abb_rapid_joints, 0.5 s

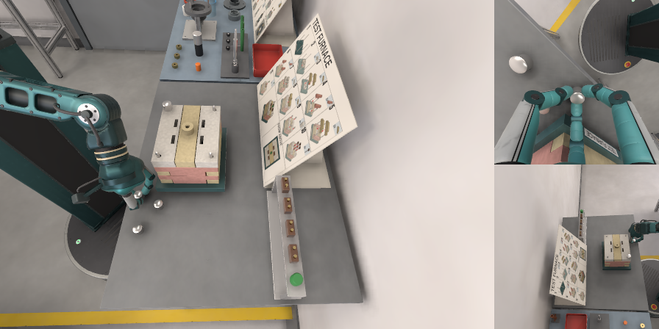R joints -29 -17 96 -40 -68 -100, 295 44 18, 0 0 -100, -77 64 0, 16, tips 0 -15 152, 15 9 152, -14 8 152. Torso joints 814. Base. Camera 653 -37 605, -26 47 -85, 83 56 5
MoveAbsJ [-28.9,-17.0,96.4,-40.0,-68.2,-99.9], vmax, fine, tool0;
g_MoveTo 16.3;
Set_thumb [0.0,-15.5,152.2];
Set_index [15.3,8.8,152.2];
Set_middle [-14.0,8.1,152.4];
Set_torso [813.7];
Set_base [0.0,0.0,0.0];

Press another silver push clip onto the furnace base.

MoveAbsJ [-29.0,-18.8,109.2,-37.8,-76.9,-107.1], vmax, fine, tool0;
g_MoveTo 0.3;
Set_thumb [0.0,1.2,142.8];
Set_index [-5.0,-3.4,138.8];
Set_middle [7.4,-4.1,138.1];
Set_base [-0.1,0.0,0.0];
